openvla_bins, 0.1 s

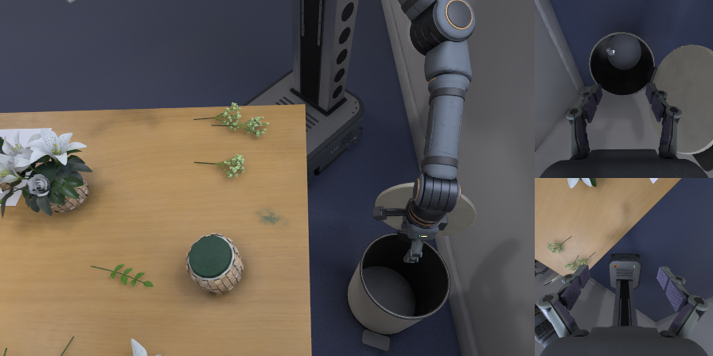R -352 -324 583, 8 51 85, -68 -60 43, 106. L 336 150 818, 12 54 83, 13 -84 53, 74. Camera 1354, -8 -52 -85

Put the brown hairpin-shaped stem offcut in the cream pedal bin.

128 128 128 128 128 128 255 128 128 127 128 128 128 178
